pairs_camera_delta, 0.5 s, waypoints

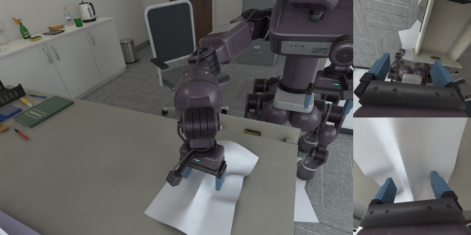R 69 153 546, 11 81 57, -86 -20 46, 80. L 470 -39 658, 11 81 58, -88 -19 44, 94. Camera 1225, -11 -81 -58

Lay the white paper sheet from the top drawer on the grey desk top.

R: position x=+0 y=-55 z=-24 rotation rx=+0.0 ry=+0.0 rz=+0.0 grip=+14
